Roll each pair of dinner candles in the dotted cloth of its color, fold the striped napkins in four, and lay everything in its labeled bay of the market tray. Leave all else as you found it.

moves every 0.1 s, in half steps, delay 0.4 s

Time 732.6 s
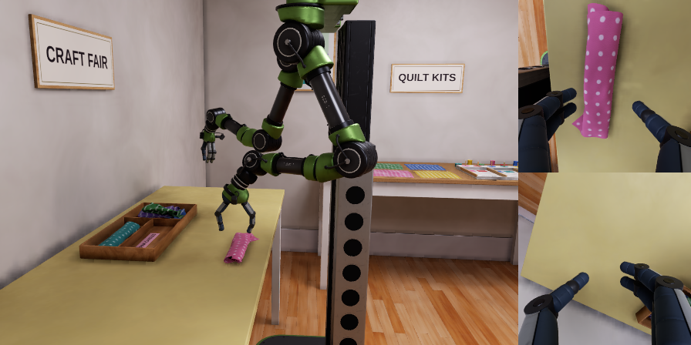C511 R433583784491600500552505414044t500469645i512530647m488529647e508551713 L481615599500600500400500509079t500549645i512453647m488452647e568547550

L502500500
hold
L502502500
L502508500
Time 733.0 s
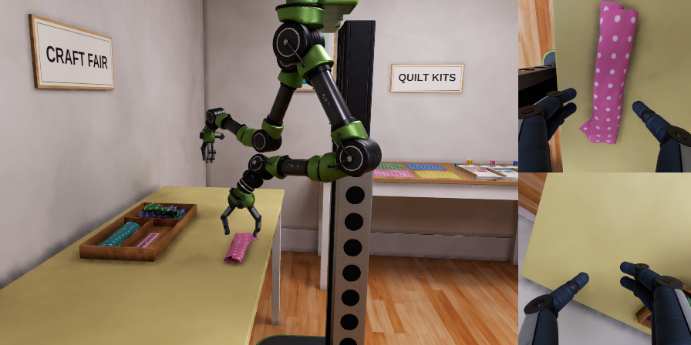C511 R433583784491600500552505414044t500469645i512530647m488529647e508551713 L485617598500600500400500509079t500549645i512453647m488452647e570544545

L502518500
L502532500
L502540498
L504544497
L504540497
L504530499
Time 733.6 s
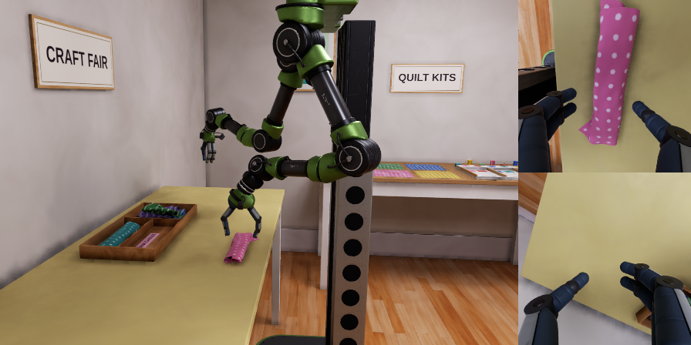C511 R433583784491600500552505414044t500469645i512530647m488529647e508551713 L485618598500600500400500509079t500549645i512453647m488452647e569545545

L502520500
hold
hold
L502500498
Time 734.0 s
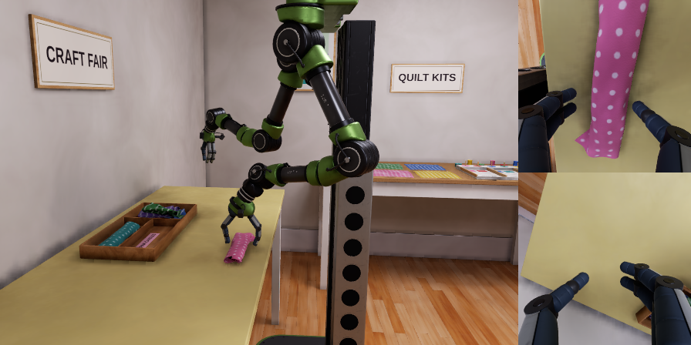C511 R433583784491600500552505414044t500469645i512530647m488529647e508551713 L485625598500600500400500509079t500549645i512453647m488452647e568545546

hold
hold
Lt500495500i500504500m500504500
Li500505500m500505500
Lt500494500
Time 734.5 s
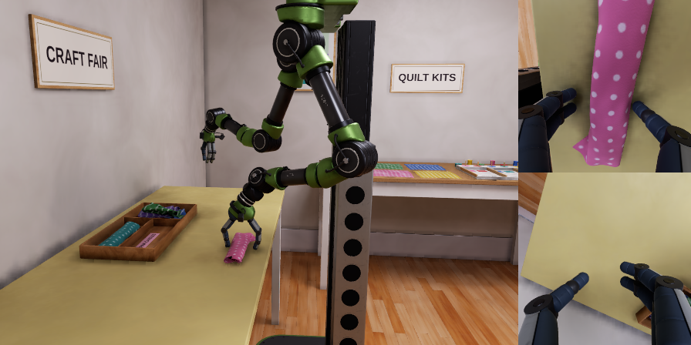C511 R433583784491600500552505414044t500469645i512530647m488529647e508551713 L485628598500600500400500509079t500549645i512453647m488452647e567546546

Lt500495500i500505500m500505500
Lt500495500i500505500m500505500
Lt500495500i500505500m500505500
Lt500495500i500505500m500505500
L502500500t500495500i500505500m500505500
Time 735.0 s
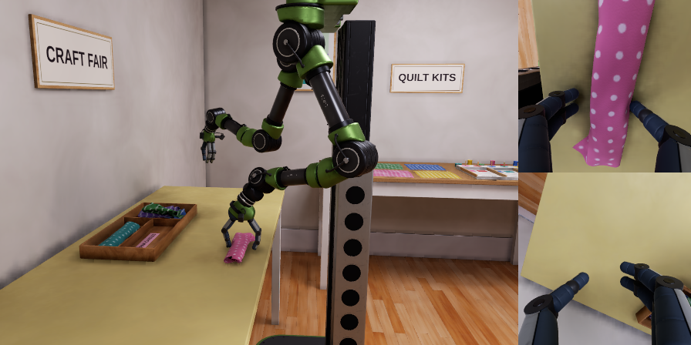C511 R433583784491600500552505414044t500469645i512530647m488529647e508551713 L485628598500600500400500509071t500544645i512456647m488456647e567546546

Lt500495500i500505500m500505500
Lt500495500i500505500m500505500
Lt500495500i500505500m500505500
Lt500495500i500505500m500505500
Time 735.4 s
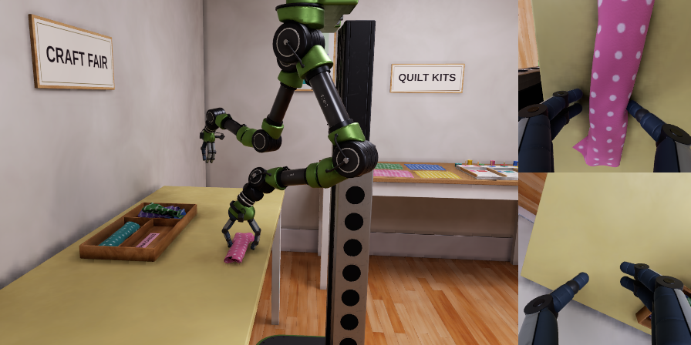C511 R433583784491600500552505414044t500469645i512530647m488529647e508551713 L485628598500600500400500509059t500538645i512462647m488462647e567546546

Lt500495500i500505500m500505500
Lt500495500i500505500m500505500
Lt500495500i500505500m500506500
Lt500495500i500506500
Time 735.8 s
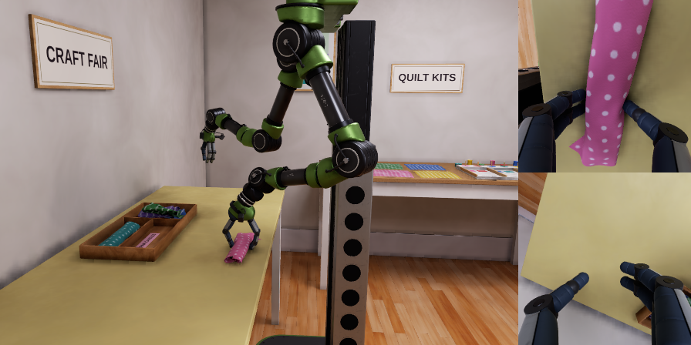C511 R433583784491600500552505414044t500469645i512530647m488529647e508551713 L485628598500600500400500509048t500533645i512468647m488468647e567546546

Lt500495500i500506500m500506500
Lt500499499i500506499m500507499
Lt500499499i500507499
Li500507499m500503499
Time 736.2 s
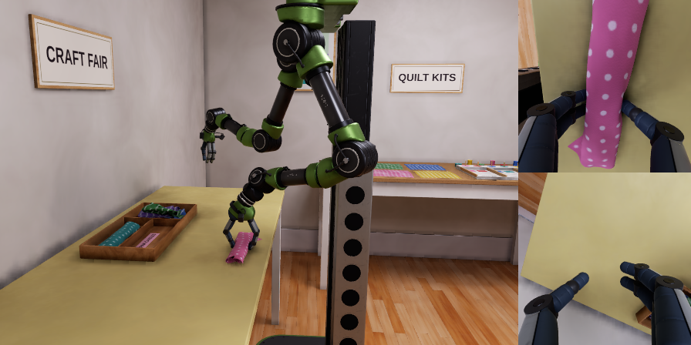C511 R433583784491600500552505414044t500469645i512530647m488529647e508551713 L485628598500600500400500509041t500530646i512472647m488471647e567546546

Lt500499499i500507499
hold
Lt500497499i500503499m500503499
Lt500492499i500506498m500506499
